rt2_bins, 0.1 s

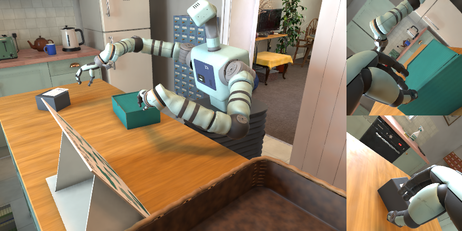R 693 -193 141, 29 -9 -95, 92 -25 30, 30, tips 13 18 105, 17 60 105, 3 60 106. L 512 149 110, 6 -53 -85, -9 84 -53, 17, tips 13 -29 105, 18 -68 105, 4 -48 105. Base. Camera 825 1113 522, -39 -82 -41, -90 43 -1

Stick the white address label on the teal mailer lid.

0 134 115 129 128 125 114 159 128 128 128 128 128 128 128 128 128 128 128 128 128 128 128 212 128 127 127 128 131 128 128 130 127 128 128 128
